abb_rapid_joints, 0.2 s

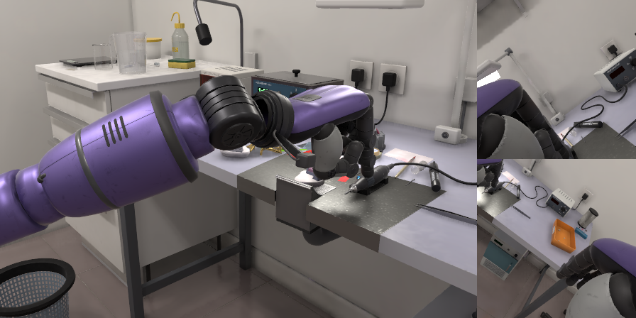R joints 99 22 -53 110 56 -116 67, 757 -108 183, 0 0 -100, 100 0 0, 168, tips 26 -18 216, 37 182 218, 7 183 219, -22 184 213, -49 181 180. L joints 75 28 -44 77 18 -47 37, 1184 316 49, 60 -5 -80, -80 5 -60, 0, tips 37 -77 140, 31 -82 217, 10 -76 130, -18 -70 116, -39 -68 104. Torso joints 205. Camera 474 -143 352, 61 72 -33, 76 -65 -1
T_ROB_R: MoveAbsJ [99.0,21.7,-53.3,110.1,56.3,-116.5,67.4], vmax, fine, tool0;
T_ROB_R: g_MoveTo 168.0;
T_ROB_R: Set_thumb [26.2,-18.4,216.2];
T_ROB_R: Set_index [36.9,182.3,218.3];
T_ROB_R: Set_middle [6.9,183.1,219.3];
T_ROB_R: Set_ring [-21.9,183.8,212.8];
T_ROB_R: Set_little [-49.1,180.7,180.0];
T_ROB_L: MoveAbsJ [75.4,28.3,-44.0,77.2,17.8,-46.6,37.4], vmax, fine, tool0;
T_ROB_L: g_MoveTo 0.0;
T_ROB_L: Set_thumb [36.6,-77.1,140.4];
T_ROB_L: Set_index [30.5,-81.8,217.3];
T_ROB_L: Set_middle [10.4,-75.8,129.8];
T_ROB_L: Set_ring [-17.7,-70.0,115.7];
T_ROB_L: Set_little [-38.8,-67.7,104.0];
Set_torso [205.1];

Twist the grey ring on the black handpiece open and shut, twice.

T_ROB_R: MoveAbsJ [98.9,21.7,-53.4,110.0,56.2,-116.4,67.3], vmax, fine, tool0;
T_ROB_L: MoveAbsJ [74.1,28.1,-43.8,76.9,16.5,-45.3,38.0], vmax, fine, tool0;
T_ROB_L: Set_thumb [36.4,-77.1,140.7];
T_ROB_L: Set_index [30.1,-83.6,218.7];
T_ROB_L: Set_middle [10.4,-75.8,129.7];
T_ROB_L: Set_ring [-17.6,-70.0,115.6];
